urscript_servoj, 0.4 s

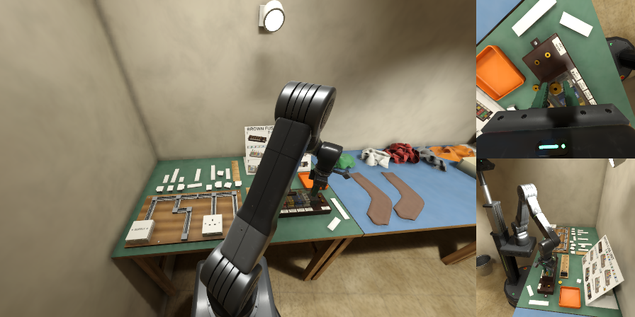R joints 43 43 81 0 56 75, 403 -407 113, 0 0 -100, -89 46 0, 30. Torso joints 469. Base. Camera -82 -8 704, 79 -6 -61, -7 -100 0
servoj([0.7456, 0.7468, 1.4144, -0.0030, 0.9801, 1.3067])
rq_move(186)
set_torso([0.469])
set_base([0.000, 0.000, 0.0000])

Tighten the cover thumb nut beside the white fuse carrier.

servoj([0.7455, 0.7455, 1.4155, -0.0030, 0.9798, 0.4361])
set_base([0.000, 0.000, 0.0002])
